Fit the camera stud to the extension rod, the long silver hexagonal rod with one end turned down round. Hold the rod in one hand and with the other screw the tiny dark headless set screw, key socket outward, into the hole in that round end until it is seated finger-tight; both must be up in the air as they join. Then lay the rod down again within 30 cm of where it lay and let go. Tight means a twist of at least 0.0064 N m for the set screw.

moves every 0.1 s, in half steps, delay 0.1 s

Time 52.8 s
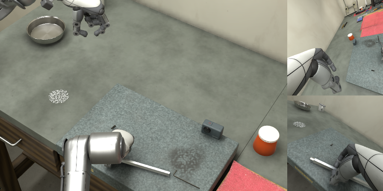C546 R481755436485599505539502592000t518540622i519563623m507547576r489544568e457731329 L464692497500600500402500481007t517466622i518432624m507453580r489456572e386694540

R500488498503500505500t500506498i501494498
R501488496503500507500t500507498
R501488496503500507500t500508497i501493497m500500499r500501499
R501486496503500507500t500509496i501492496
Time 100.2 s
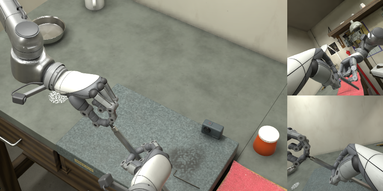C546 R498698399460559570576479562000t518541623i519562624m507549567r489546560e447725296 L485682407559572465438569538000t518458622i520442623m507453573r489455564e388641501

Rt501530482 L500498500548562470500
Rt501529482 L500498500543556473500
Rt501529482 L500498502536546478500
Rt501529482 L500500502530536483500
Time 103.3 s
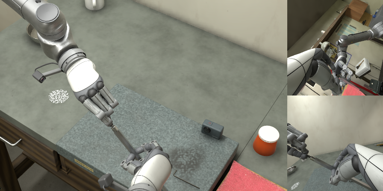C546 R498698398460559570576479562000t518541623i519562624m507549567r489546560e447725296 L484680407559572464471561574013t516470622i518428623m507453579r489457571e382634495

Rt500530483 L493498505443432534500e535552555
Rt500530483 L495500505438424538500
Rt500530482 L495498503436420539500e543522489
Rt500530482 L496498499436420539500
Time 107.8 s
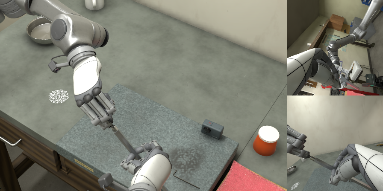C546 R498698398460559570576479562000t518541623i519562624m507549567r489546560e447725296 L485682407559572464508539592000t518458623i519440625m507453580r489457572e406671514

Rt500530483 Lt501495497i501505496m500500498r500500498
Rt500530483 Lt501493497i501506496m500500496r500500497
Rt500530483 L498500502500502498500t500496498i500503498r500500497
Rt500530483 L498498502505506497500m500500497r500500497
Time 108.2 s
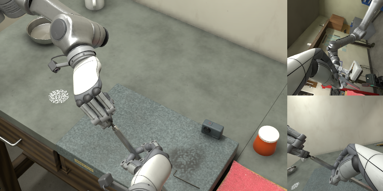C546 R498698398460559570576479562000t518541623i519562624m507549567r489546560e447725296 L485682407559572464508539592000t518457622i519441623m507453577r489457569e406671514

Rt500529483 L498498500512514492500m500500497r500500497
Rt500529483 L496498499519522487500m500500497r500500497
Rt500530483 L498500500527532485500m500500497r500499497
Rt500530482 L498498500534542480500t500495498m500500497r500499497e530496459
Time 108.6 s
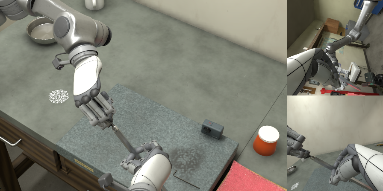C546 R498698399460559570576479562000t518541623i519562624m507549567r489546560e447725296 L485682407560571464522529593000t518457622i519441623m507452574r489456565e409672511

Rt500530482 L498498500543552475500t500494498i501505498m500500497r500499497
Rt500530483 L496498499548558470500t500494498m500500497
Rt500530483 L496498497552562469500t500493497i501506497m500500497r500499498
Rt500530482 L496498497555564467500t500493497m500499498
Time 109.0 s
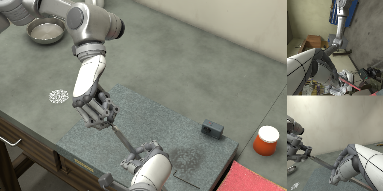C546 R498698398460559570576479562000t518541623i519562624m507549567r489546560e447725296 L485682407560571463558493581000t518457622i519441623m507452570r489455562e415668499

Rt500530482 L496498497555564467500t500493497r500499499
Rt500530482 L496498499555564467500t500493497r500499499
Rt500530482 L496498501555562467500
Rt500530482 L496498501557562468500
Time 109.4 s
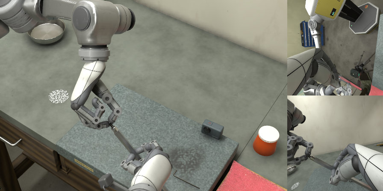C546 R498698398460559570576479562000t518541623i519562624m507549567r489546560e447725296 L485682407559571463580453537000t518457622i519441623m507451568r489454560e418661483

Rt500530482 L496498499557562468500
Rt500530482 L496498499555564467500
Rt500530482 L496500501555564465500
Rt500530482 L495500503555564465500
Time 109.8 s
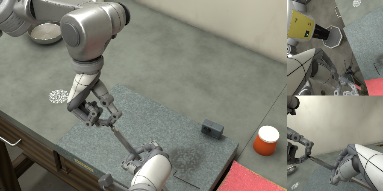C546 R498698398460559570576479562000t518541623i519562624m507549567r489546560e447725296 L485682406559572463569431478000t518457622i519441623m507451568r489454560e415653472

Rt500530482 L496498501555562467500
Rt500530482 L496498501555562467500e473464481
Rt500530482 L496498499555564465500
Rt500530482 L496500501555564465500
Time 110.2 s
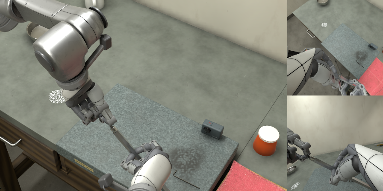C546 R498698398460559570576479562000t518541623i519562624m507549567r489546560e447725296 L485682407559572464531438428000t518457622i519441623m507451568r489454560e409646469

Rt500530482 L497500504555564467500
Rt500530482 L497500504555564467500
Rt500530482 L498498502553564467500
Rt500530482 L496498501553564467500
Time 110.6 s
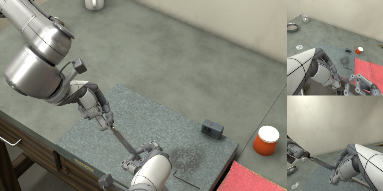C546 R498698398460559570576479562000t518541623i519562624m507549567r489546560e448725297 L485682407559572464480470407000t518457622i519441623m507451568r489454560e403641473

Rt500530482 L495500503553564467500
Rt500530482 L497500504553564467500e473490538
Rt500530482 L497500504553564467500
Rt500530483 L498498502553564467500
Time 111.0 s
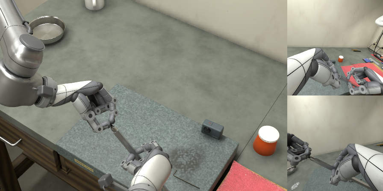C546 R498698398460559570576479562000t518541623i519562624m507549567r489546560e448725297 L485682407559572464436515424000t518457622i519441623m507451568r489454560e397638482

Rt500530483 L497498504551562467500t500492497i501506498m500500499
Rt500530482 L497500504550562469500
Rt500530482 L498500502550564469500e485516558
Rt500530482 L500498502550564469500
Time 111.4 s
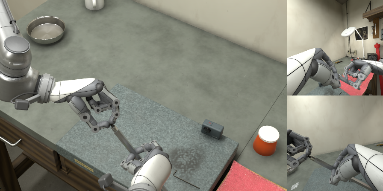C546 R498698398460559570576479562000t518541623i519562624m507549567r489546560e448725296 L485682407560572465420552472000t518457622i519441623m507451568r489454560e392640493

Rt500530482 L499498504551564467500
Rt500530482 L497498504551564467500e483510538
Rt500530482 L499498504550564469500
Rt500530482 L500498502552564469500
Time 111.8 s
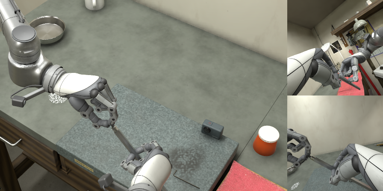C546 R498698399460559570576479562000t518541623i519562624m507549567r489546560e447725296 L485682407560572465435570531000t518457622i519441624m507451567r489454560e388640501

Rt500530482 L500498500548560470500
Rt500530482 L500496500543554473500
Rt500530482 L500496500536546478500
Rt500530482 L500496502530536483500
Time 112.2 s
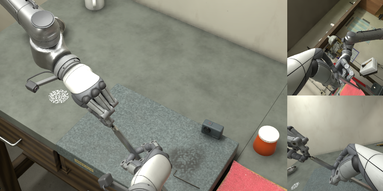C546 R498698398460559570576479562000t518541623i519562624m507549567r489546560e447725296 L485682407560571464472561575000t518457622i519441624m507451567r489454560e384635494

Rt500530482 L500498502520526489500
Rt500530482 L500496502514516492500
Rt500530482 L500498500507508495500
Rt500530482
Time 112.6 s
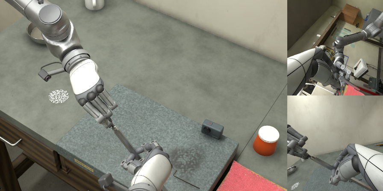C546 R498698399460559570576479562000t518541623i519562624m507549567r489546560e447725296 L485682407560572464490551586000t518457622i519441624m507451567r489454560e385634492

Rt500530482 L498498502
Rt500530482
Rt500530482 Lt500493497
Rt500530482 Lt500497499i500503499
Rt500530482 Lt500501500i500499500
Rt500530482
Rt500530482 Lt500501500
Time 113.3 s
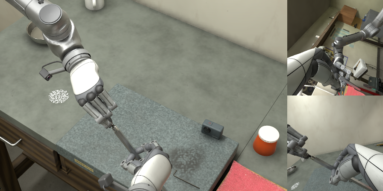C546 R498698398460559570576479562000t518541623i519562624m507549567r489546560e447725296 L485682407560572464491550586000t518458622i519441624m507451567r489454560e385634492

Rt500530482 Lt500501500i500499500
Rt500530482 L498498502t500502500i500498500
Rt500530482 Lt499506500i499494500m500500501r500501501
Rt500530482 Lt499510500i499492500m500501506r500502505
Rt500530482 Lt499510500i499491500r500501506
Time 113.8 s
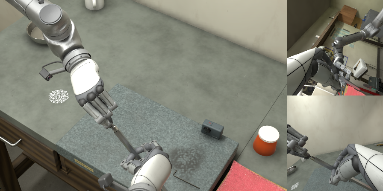C546 R498698398460559570576479562000t518541623i519562624m507549567r489546560e447725296 L485682407560572464491550586002t518462622i519436624m507452568r489454561e385634492

Rt500530482 Li499494500m499500506r500501506
Rt500530482 Lm499500506r500501506
Rt500530482 Lm499500506
Rt500530482 Lm500500502r500501503
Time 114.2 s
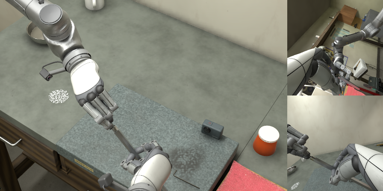C546 R498698398460559570576479562000t518541623i519562624m507549567r489546560e447725296 L485682407560572464491550586013t516470622i518428624m507453577r489456569e385634492

Rt500530482 Lm500500502
Rt500530482 L495496503498498502500r500500501
Rt500530482 L493494505493492505500
Rt500530482 L491492504484480509500m500500501
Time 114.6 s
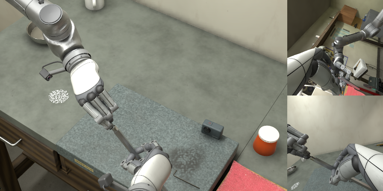C546 R498698398460559570576479562000t518541623i519562624m507549567r489546560e447725296 L485682407560572464489551585013t516470622i518428624m507453579r489457571e384633492

Rt500530482 L491492504473468515500
Rt500530482 L491494503461454523500
Rt499530482 L493494503450442530500
Rt499530482 L493498503443432534500
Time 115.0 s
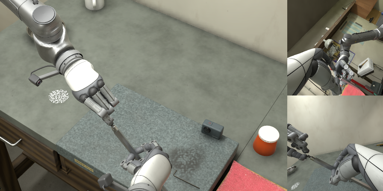C546 R498698398460559570576479562000t518541623i519562624m507549567r489546560e447725296 L484680407559572464461565565013t516470622i518428624m507453580r489457571e384636498

Rt499530482 L495500505438424538500e546550529
Rt499530482 L497500504436420539500
Rt499530482 L496496499434420539500e535496452
Rt499530482 L494496497434420539500
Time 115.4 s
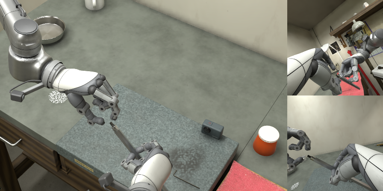C546 R498698399460559570576479562000t518541623i519562624m507549567r489546560e448725296 L484681408559572464423563501013t516470622i518428624m507453580r489457571e391642498

Rt499530482 L496496497436420539500
Rt499530482 L498498498436418539500
Rt499530482 L500498500436418539500e533490421
Rt499530482 L498498500436420539500
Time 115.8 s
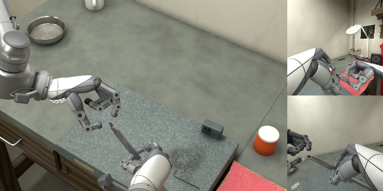C546 R498698398460559570576479562000t518541623i519562624m507549567r489546560e447725296 L483681408559572463429525434013t516470622i518428624m507453580r489457571e397639484

Rt499530482 L498496500436420539500
Rt499530482 L498496500436420541500
Rt499530482 L500496500434420541500
Rt499530482 L502498500434420541500
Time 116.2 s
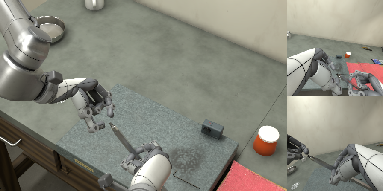C546 R498698398460559570576479562000t518541623i519562624m507549567r489546560e447725296 L483680407559572464478471407013t516470622i518428624m507453580r489457571e404642473

Rt499530482 L502498500434420539500
Rt499530482 L502496500434420539500
Rt499530482 L502496502434420539500
Rt499530482 L502496502434420539500
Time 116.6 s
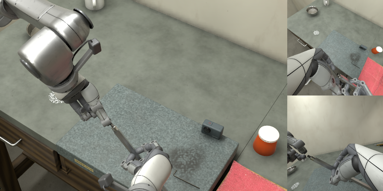C546 R498698398460559570576479562000t518541623i519562624m507549567r489546560e447725296 L483680407559572464541434437013t516470622i518428624m507453580r489457571e413649470

Rt499530482 L502498502434420539500e531544522
Rt499530482 L502498502432420538500
Rt499530482 L501498504432420538500
Rt499530482 L501498504432420538500
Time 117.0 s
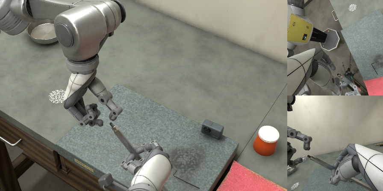C546 R498698398460559570576479562000t518541623i519562624m507549567r489546560e447725296 L483680407559572464578438504013t516470622i518428624m507453580r489457571e417658479

Rt499530482 L501498504432420538500
Rt499530482 L501498504432420540500
Rt499530482 L502498502432420540500
Rt499530482 L502500502434422537500
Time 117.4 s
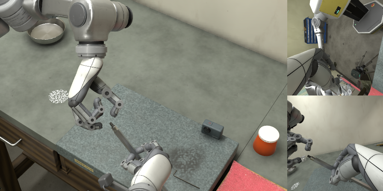C546 R498698398460559570576479562000t518541623i519562624m507549567r489546560e447725296 L483680407559573465568479570013t516470622i518428624m507453580r489457571e416668498

Rt499530482 L502502502437426535500e467534581
Rt499530482 L502502500444436530500
Rt499530482 L504504499455448524500
Rt499530482 L506504499467462516500
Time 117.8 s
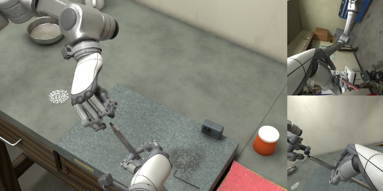C546 R498698399460559570576479562000t518541623i519562624m507549567r489546560e447725296 L484681407558573464525526593013t516470622i518428624m507453580r489457571e408672511

Rt499530482 L506504499478474508500
Rt499530482 L504504501489486504500
Rt499530482
Rt499530482
